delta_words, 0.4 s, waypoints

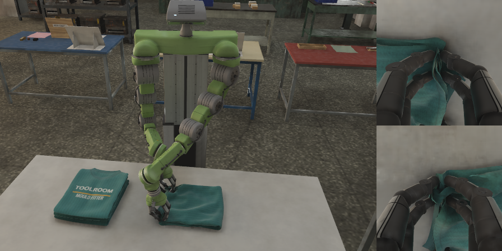R -92 1140 1251, 18 98 -2, 98 -18 -11, 5, tips 18 -7 149, 18 15 148, -18 18 147, -18 -13 148. L -113 1139 1060, 18 98 -2, -98 18 11, 5, tips 18 7 148, 18 -14 148, -18 -15 147, -18 9 147. Base. Camera 1160, 1 51 86, 100 -1 0

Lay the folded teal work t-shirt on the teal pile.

R right 5 down 1 tipaway 0 close 5t500506496i500490496m500489497r500511496 L right 5 down 3 tipaway 0 close 5t500494499i500504499m500507500r500492499 B500500500
